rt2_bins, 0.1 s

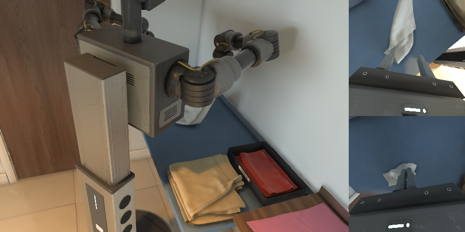R 560 -56 216, 8 14 -99, -48 -87 -16, 4. L 468 201 235, 8 -52 -85, -99 -15 0, 59. Base. Camera -611 -678 924, 67 49 -56, 62 -78 5

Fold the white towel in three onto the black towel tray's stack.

0 126 125 139 131 126 119 240 128 128 128 128 128 128 118 128 128 128
